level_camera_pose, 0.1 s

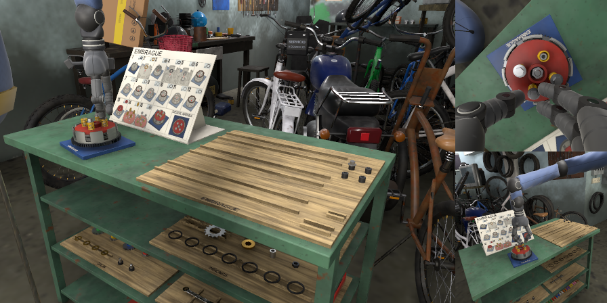R -377 284 1049, 0 100 1, -17 0 99, 18, tips 0 -21 176, 15 19 178, -15 19 178. Base. Camera 403, 0 37 93, 100 0 0
R406571512500600501483500599018t500500500i500500500m500500500 B500500500

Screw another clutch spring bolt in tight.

R406571513500600501443499582018t500501500m500501500
